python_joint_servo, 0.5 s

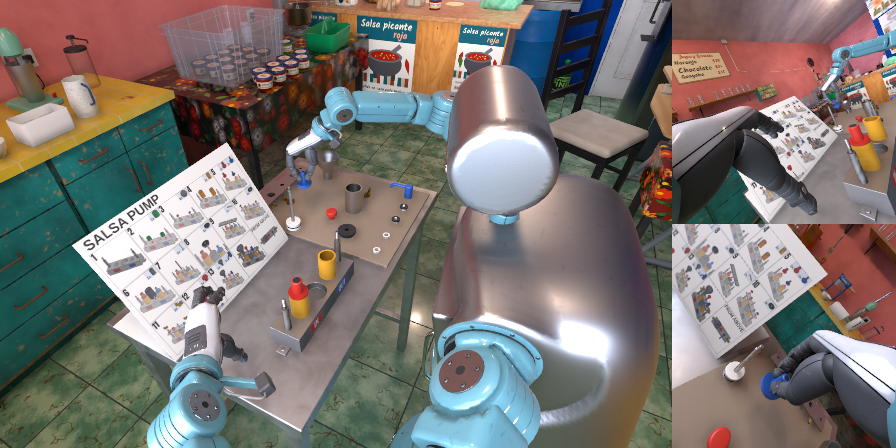R joints 103 62 -81 102 75 -68 30, 585 -308 147, 0 -1 -100, 98 20 0, 5, tips 15 37 124, 21 56 125, 4 57 125. L joints 62 78 -51 120 127 -28 -25, 488 193 176, 15 -62 -77, -64 53 -56, 96, tips 15 12 123, 21 -106 124, 4 -106 125. Torso joints 225. Base. Camera 153 509 730, 30 -71 -63, -93 -36 -3
right.servo_j([1.798, 1.090, -1.410, 1.774, 1.306, -1.179, 0.516])
right.gripper.move(0.005)
right.move_thumb(0.015, 0.037, 0.124)
right.move_index(0.021, 0.056, 0.125)
right.move_middle(0.004, 0.057, 0.125)
left.servo_j([1.091, 1.362, -0.885, 2.091, 2.209, -0.490, -0.441])
left.gripper.move(0.096)
left.move_thumb(0.015, 0.012, 0.123)
left.move_index(0.021, -0.106, 0.124)
left.move_middle(0.004, -0.106, 0.125)
torso.move(0.225)
base.move(0.000, 0.000, 0.000)

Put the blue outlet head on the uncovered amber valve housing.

right.servo_j([1.898, 0.996, -1.421, 2.113, 1.240, -1.375, 0.959])
right.gripper.move(0.000)
right.move_thumb(0.016, 0.053, 0.118)
right.move_index(0.020, 0.045, 0.121)
right.move_middle(0.004, 0.050, 0.122)
left.servo_j([1.091, 1.363, -0.885, 2.092, 2.210, -0.490, -0.441])
